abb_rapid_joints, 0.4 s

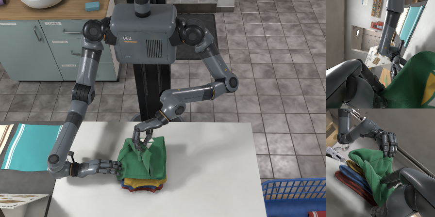R joints 39 15 13 48 89 -101 -93, 593 -129 28, -4 71 -70, -4 70 71, 60, tips 19 34 124, 29 110 122, 6 112 124, -18 111 120. L joints 18 40 -36 129 34 -44 -29, 544 12 167, 67 -19 -72, -9 94 -33, 0, tips 15 -37 124, 24 -51 125, 6 -52 126, -13 -48 121. Torso joints 718. Base. Camera 1189 177 1284, -60 -6 -80, -6 100 -3
T_ROB_R: MoveAbsJ [39.2,14.7,12.7,48.1,89.3,-101.3,-92.6], vmax, fine, tool0;
T_ROB_R: g_MoveTo 60.3;
T_ROB_R: Set_thumb [19.4,34.0,123.7];
T_ROB_R: Set_index [29.5,109.9,121.9];
T_ROB_R: Set_middle [5.6,111.7,123.9];
T_ROB_R: Set_ring [-18.4,111.5,119.5];
T_ROB_L: MoveAbsJ [18.1,39.5,-36.1,128.8,34.3,-43.9,-29.2], vmax, fine, tool0;
T_ROB_L: g_MoveTo 0.0;
T_ROB_L: Set_thumb [15.1,-36.9,124.1];
T_ROB_L: Set_index [23.8,-51.1,125.1];
T_ROB_L: Set_middle [5.6,-52.1,125.7];
T_ROB_L: Set_ring [-12.6,-47.8,121.0];
Set_torso [718.3];
Set_base [0.0,0.0,0.0];

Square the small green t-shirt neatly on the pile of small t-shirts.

T_ROB_R: MoveAbsJ [40.0,12.3,11.6,48.2,88.2,-98.8,-92.2], vmax, fine, tool0;
T_ROB_R: g_MoveTo 60.6;
T_ROB_R: Set_thumb [19.5,33.8,123.7];
T_ROB_R: Set_index [29.0,109.4,122.3];
T_ROB_R: Set_middle [5.6,111.5,123.9];
T_ROB_R: Set_ring [-17.9,111.1,119.2];
T_ROB_L: MoveAbsJ [18.0,39.6,-36.1,128.8,34.4,-43.8,-29.2], vmax, fine, tool0;
T_ROB_L: Set_thumb [22.7,-77.5,103.1];
T_ROB_L: Set_index [21.8,-26.1,112.1];
T_ROB_L: Set_middle [5.6,-38.3,117.9];
T_ROB_L: Set_ring [-13.1,-48.2,120.9];
Set_base [0.1,0.0,0.0];
